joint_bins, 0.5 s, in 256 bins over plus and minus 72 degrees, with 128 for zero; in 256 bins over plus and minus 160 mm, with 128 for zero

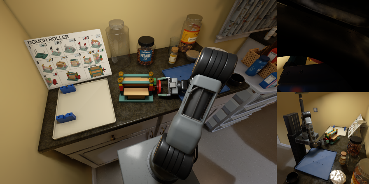R joints 47 38 113 66 88 -2, 427 -138 48, 43 87 -23, -83 28 -48, 87. Torso joints 520. Base. Camera 12 142 602, 59 -20 -78, -32 -95 0

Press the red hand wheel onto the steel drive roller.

126 127 130 130 127 128 208 128 128 128 128
